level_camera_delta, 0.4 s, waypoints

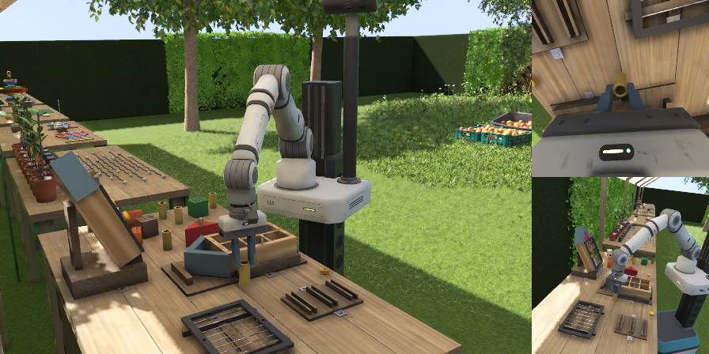R -67 511 1150, 0 100 1, -92 1 -40, 26. Base. Camera 594, -1 25 97, 100 2 0

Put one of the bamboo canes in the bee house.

R480430540500499500474 B500500500
